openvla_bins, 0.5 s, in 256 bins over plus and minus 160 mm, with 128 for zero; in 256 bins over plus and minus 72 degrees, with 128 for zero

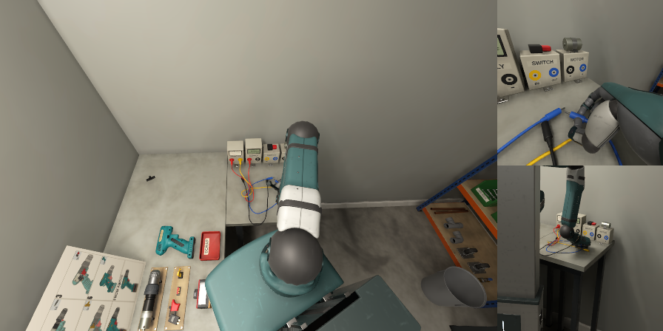R 157 97 1123, -38 10 92, 75 -54 37, 1, tips 19 34 105, 19 56 108, 7 44 64. Base. Camera 950, 0 -60 -80

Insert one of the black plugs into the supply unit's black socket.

128 129 111 128 128 128 0 128 131 127 128 126 127 128 128 128 128 128 128
